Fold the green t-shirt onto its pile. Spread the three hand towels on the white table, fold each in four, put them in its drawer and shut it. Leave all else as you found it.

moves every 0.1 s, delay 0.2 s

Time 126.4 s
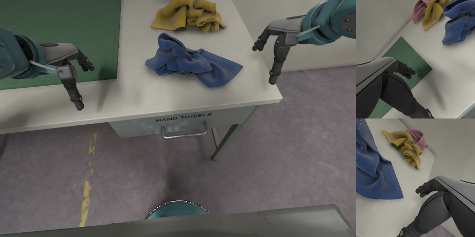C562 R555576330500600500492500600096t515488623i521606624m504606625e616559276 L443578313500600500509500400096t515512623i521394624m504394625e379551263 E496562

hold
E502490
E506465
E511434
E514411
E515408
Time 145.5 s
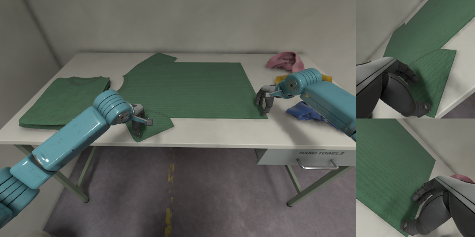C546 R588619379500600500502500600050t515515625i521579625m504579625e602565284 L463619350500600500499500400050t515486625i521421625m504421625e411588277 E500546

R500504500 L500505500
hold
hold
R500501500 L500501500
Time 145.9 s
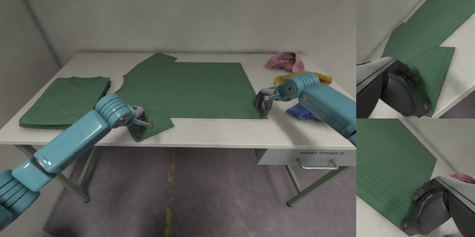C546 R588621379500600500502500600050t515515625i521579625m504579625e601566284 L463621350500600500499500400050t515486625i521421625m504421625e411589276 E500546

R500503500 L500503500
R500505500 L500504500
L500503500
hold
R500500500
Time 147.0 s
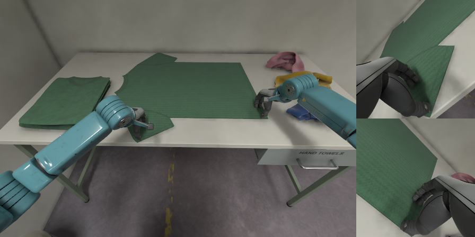C546 R588623379500600500502500600050t515515625i521579625m504579625e601567284 L463622350500600500499500400050t515486625i521421625m504421625e411589276 E500546

Rm500501500 L500501500
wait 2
R500502500 L500502500
Rt500502500i500498500m500499500 Lt499498499i500502500m500502500
Rt500506499i500497500 L500502500t500494499i500504500
Rt501512499i500493500m500497500 Lt500487498i500508499m500504499
R500502500t501515497i500490499m500495499 Lt501483498i500511499m500506499
Rt501514497i500490498m500494499 Lt501485497i500511498m500506499
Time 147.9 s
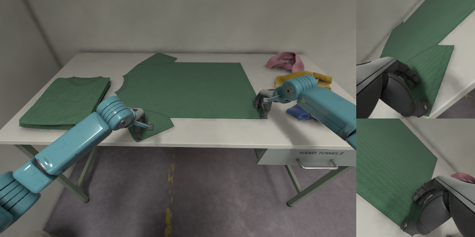C546 R588623379500600500502500600049t515515625i521579625m504579625e601567284 L463623350500600500499500400049t515485624i521421625m504421625e411589276 E500546

Rt500508499i500493499m500494500 Lt501492499i500507499m500505500
Rt500501500i500497500 Lt500498500m500504500
Rt499498502 Lt499503502i500500501m500501501
Rt499497501m500498500 Lt499507502i500497501
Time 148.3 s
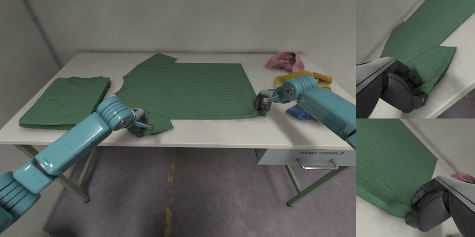C546 R588623379500600500502500600023t516532622i521569624m504572624e600567284 L463623350500600500499500400022t516467621i521433624m504429624e411589275 E500546

Rt499497501 Lt499509502i500496501m500499501
Rt499500500i500498500 Lt499506501i500498501m500501501
Rt500502500i500497500m500498500 Lt500504501
Lt500498500m499500500
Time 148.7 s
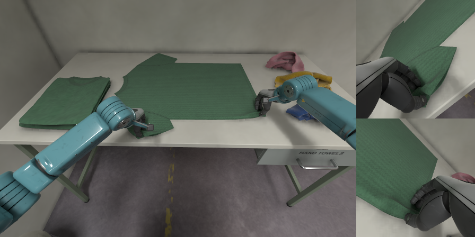C546 R588623379500600500502500600024t516530623i521568624m504569624e600567284 L463623350500600500499500400027t515472623i521431625m504430625e411589276 E500546

Lt501493499i500503499m500501499
Rt500502500i500498500m500498501 Lt501490498i500505499m500502499
Rt500506498i500495499m500497500 Lt501485496i500508498m500505499
Rt501509498i500493499m500496500 Lt501483494i500511497m500506498
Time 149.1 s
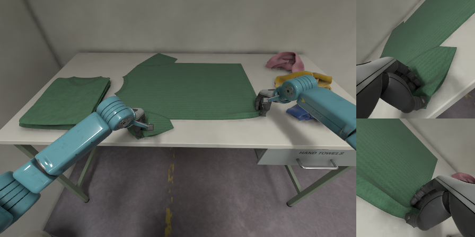C546 R588623379500600500502500600020t516531623i521566625m504567624e600567284 L463623350500600500499500400024t515471623i521433625m504431625e411589276 E500546

Rt501514495i500490497m500495498 Lt502481493i500513496m500508498
Rt501515495i500490497m500494498 Lt502485494i499511496m500507498
Rt501514495i499489497m500494499 Lt502487495i499511497m500506499
Rt501514494i499489496m500494498 Lt502486494i499512496m500505499
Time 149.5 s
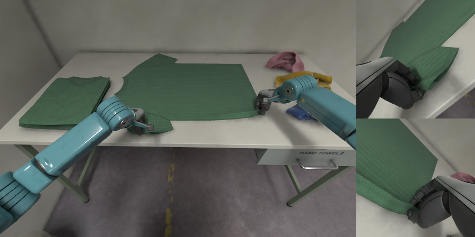C546 R588623379500600500502500600004t517542620i521559623m504562623e600567284 L463623350500600500499500400001t517455619i521441623m504438623e411589275 E500546

Rt501516493i499487495m500493498 Lt502486494i500514496
Rt502518492i500486495m500493498 Lt502484493i500515495m500504499
Rt502519491i500485494m500493498 Lm500504499
Ri500484494m500493498 Lt502482492i499516494m500505499
Rt502520490i499483493m500492497 Lt502481491i498517493m501505499
Rt502521490 Li498518493m501505499
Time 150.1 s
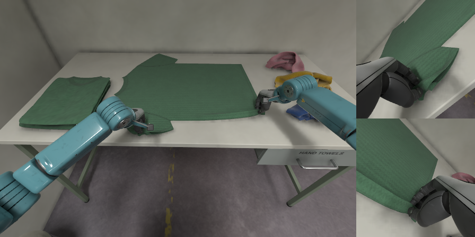C546 R588623379500600500502500600000t517543621i522558624m504558624e600567284 L463623350500600500499500400000t517454620i522441624m504443623e411589276 E500546

Ri498483493 Lt502480490i499519492m501506498
Rt502522490i498482493
Rm501492497 Lt502479490
Li498519492m500506497
Rt502523489i499481492m501492497 L500502500
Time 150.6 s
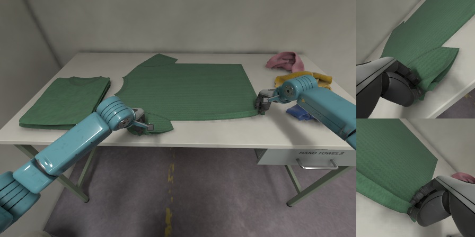C546 R588623379500600500502500600000t517543621i521558624m504557624e600567284 L463623350500600500499500400000t517454621i522441625m505444623e411589276 E500546

Lt502479489i498520492m500507497
Rt502524488m500491496 Lt502479489
hold
hold
Lt501478488
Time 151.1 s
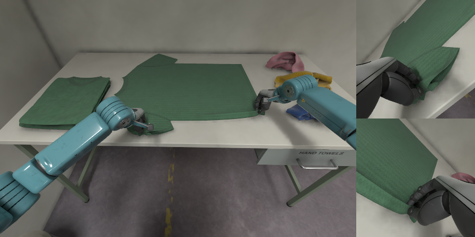C546 R588623379500600500502500600000t516543622i526555624m504557624e600567284 L463623350500600500499500400000t518454621i524441625m505445623e411589276 E500546

hold
R500499498i494484493 L500500498
R501495494 L500495494
R501492490i495483492m501490496 L500491490
R501490487t505524488i498482491 L500488487i495520491
R501491485i499481491 L500489485e492497497
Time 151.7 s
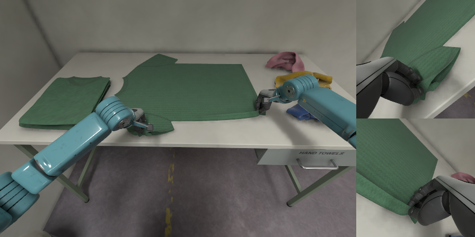C546 R588622378500600500502500600000t514544622i522556625m503556624e602567283 L463622349500600500499500400000t519454621i525442625m505446623e411589275 E500546

R501494484i496482492 L500492483
R500498481 L499495481
R500499478 L500497479i493519492
R500498476t508524488i503481492 L499496477
